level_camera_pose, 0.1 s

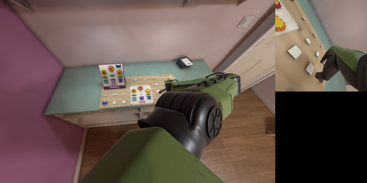R 287 700 490, 43 90 8, -12 -3 99, 24, tips 15 20 125, 15 74 126, 6 43 74, -10 40 66. Base. Head -46 57. Camera 756, 0 84 54, 100 0 0
R572675372543590508488497599024t500500500i500500500m500500500r500500500 B500500500 E500500

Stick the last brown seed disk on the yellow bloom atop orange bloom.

R582676372545589505493498600024
